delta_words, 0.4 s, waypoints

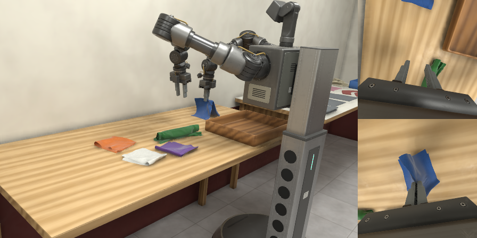R 197 437 1958, 0 100 0, 67 0 75, 3. L 40 364 1712, 14 98 15, 74 0 -68, 39. Base. Camera 1346, 2 28 96, 100 -7 0

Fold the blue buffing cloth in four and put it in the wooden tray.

R up 30 tipaway 0 close 3 L right 1 down 1 near 1 tipaway 0 B500500500
